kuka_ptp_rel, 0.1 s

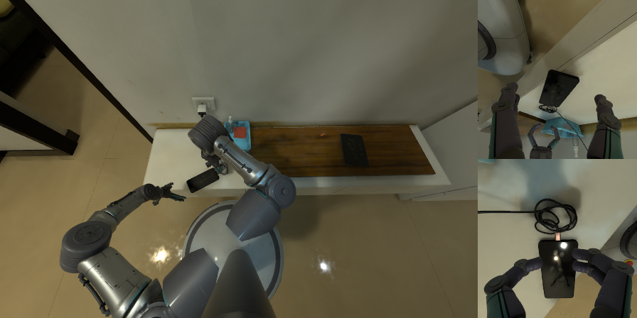R joints 111 -6 -4 103 -141 10 -21, 309 -178 70, 0 0 -100, -97 23 0, 30, tips 0 -21 84, 8 20 85, -8 20 85. L joints 97 14 39 84 -37 -27 -154, 346 33 93, -6 -42 -91, 100 -7 -4, 83, tips 0 50 96, 8 -50 97, -8 -49 97. Torso joints 24. Camera 22 -43 830, 29 -30 -91, -72 -69 0

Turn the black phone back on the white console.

R: PTP_REL {A1 0.04, A2 1.94, A3 1.53, A4 0.09, A5 0.04, A6 -0.68, A7 -0.85}
R: GRIP(49.9)
R: SET_thumb({thumb_x 0.0, thumb_y -3.6, thumb_z 2.3})
R: SET_index({index_x 0.0, index_y 3.8, index_z 2.0})
R: SET_middle({middle_x 0.0, middle_y 3.6, middle_z 2.0})
L: PTP_REL {A1 4.45, A2 3.35, A3 -3.46, A4 6.21, A5 -0.30, A6 3.35, A7 2.75}
